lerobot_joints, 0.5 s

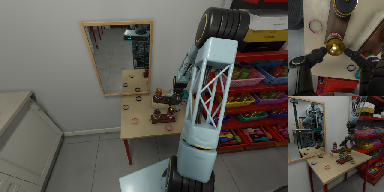R joints 35 36 8 119 -7 24 -19, 564 -273 151, 4 0 -100, 100 -6 4, 47, tips 0 -37 176, 30 120 161, 0 34 178, -30 119 162. Torso joints 542. Base. Camera 17 175 955, 66 -24 -71, -34 -94 0
{"j1.pos": 35.5, "j2.pos": 35.5, "j3.pos": 7.6, "j4.pos": 118.9, "j5.pos": -7.3, "j6.pos": 23.9, "j7.pos": -19.2, "grip.pos": 31, "thumb_x.pos": 0.0, "thumb_y.pos": -36.8, "thumb_z.pos": 176.1, "index_x.pos": 30.3, "index_y.pos": 119.8, "index_z.pos": 160.6, "middle_x.pos": 0.0, "middle_y.pos": 33.7, "middle_z.pos": 178.3, "ring_x.pos": -30.3, "ring_y.pos": 119.1, "ring_z.pos": 161.7, "t1.pos": 541.6, "forward.pos": 0.0, "left.pos": 0.0, "turn_left.pos": 0.0}

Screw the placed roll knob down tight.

{"j1.pos": 43.3, "j2.pos": 36.9, "j3.pos": 16.6, "j4.pos": 118.3, "j5.pos": -17.4, "j6.pos": 25.5, "j7.pos": -43.1, "grip.pos": 31, "thumb_x.pos": 0.0, "thumb_y.pos": -37.4, "thumb_z.pos": 176.1, "index_x.pos": 30.3, "index_y.pos": 123.9, "index_z.pos": 157.3, "middle_x.pos": 0.0, "middle_y.pos": 33.7, "middle_z.pos": 178.4, "ring_x.pos": -30.3, "ring_y.pos": 126.3, "ring_z.pos": 155.7, "t1.pos": 541.6, "forward.pos": 0.0, "left.pos": -0.1, "turn_left.pos": 0.0}
